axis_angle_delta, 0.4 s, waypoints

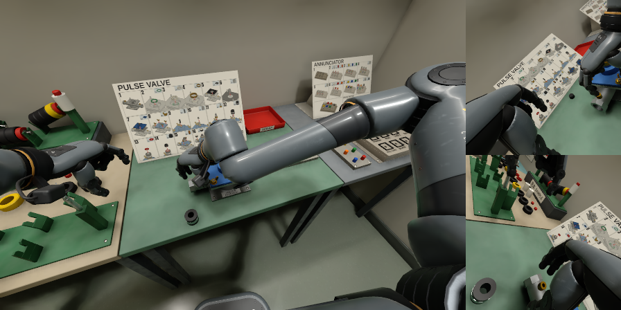R 449 59 128, 3 0 -100, 65 76 2, 54, tips 17 11 123, 27 82 125, 6 82 124, -13 40 67. L 418 241 219, 19 -5 -98, -95 24 -20, 46, tips 17 -4 124, 27 -89 125, 6 -44 75, -13 -40 66. Base. Head -8 45. Camera 131 -11 535, 70 -10 -71, -14 -99 0

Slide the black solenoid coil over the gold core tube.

right position: -6.5 2.8 -5.6; rotation: -0.02 0.05 1.00 28.1; gripper: 5.4; thumb: 0.0 0.0 0.0; index: 0.0 0.0 0.0; middle: 0.0 0.0 0.0; ring: 0.0 0.0 0.0
left position: 0.0 0.0 0.0; gripper: 4.6; thumb: 0.0 0.0 0.0; index: 0.0 0.0 0.0; middle: 0.0 0.0 0.0; ring: 0.0 0.0 0.0
base: 0.0 0.0 0.0
head: -0.1 0.0
